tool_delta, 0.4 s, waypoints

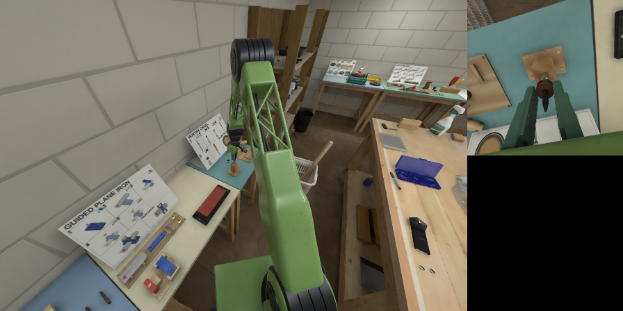R 5 754 811, -1 100 -1, -50 -1 -86, 23. Base. Head -9 42. Camera 884, 0 67 75, 100 0 0

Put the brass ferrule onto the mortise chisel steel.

R500500505500500500514 B500500500
